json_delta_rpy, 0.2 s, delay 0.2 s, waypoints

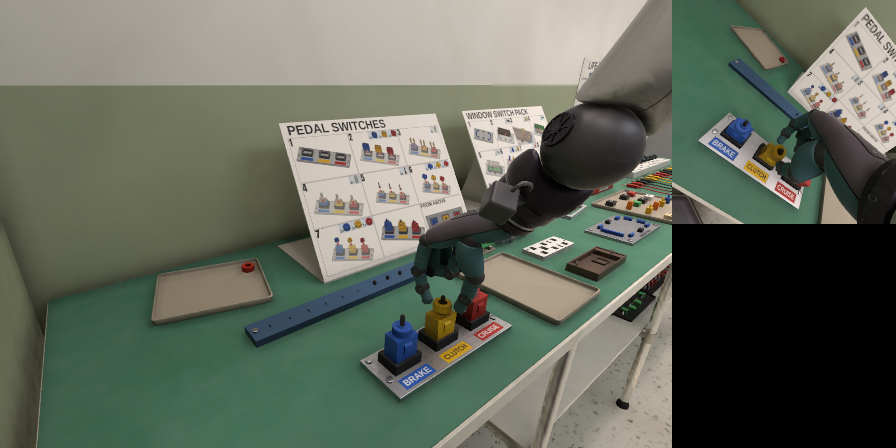R 361 -217 72, 0 1 -100, 96 -28 0, 13, tips 8 28 124, 22 67 125, 6 45 67, -10 41 59, -22 40 54. Base. Camera 265 191 330, 50 -78 -36, -84 -54 0

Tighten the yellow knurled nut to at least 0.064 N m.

{"arm": {"position": {"x": 0.6, "y": 0.0, "z": 1.0}, "rotation": {"roll": -0.5, "pitch": -0.3, "yaw": 0.5}, "grip": 0.00, "thumb": {"thumb_x": -1.0, "thumb_y": 14.6, "thumb_z": -0.8}, "index": {"index_x": 3.2, "index_y": -14.4, "index_z": -1.9}, "middle": {"middle_x": 0.0, "middle_y": 0.0, "middle_z": 1.1}, "ring": {"ring_x": 0.0, "ring_y": 0.0, "ring_z": 1.0}, "little": {"little_x": 0.5, "little_y": 0.3, "little_z": 0.9}}}
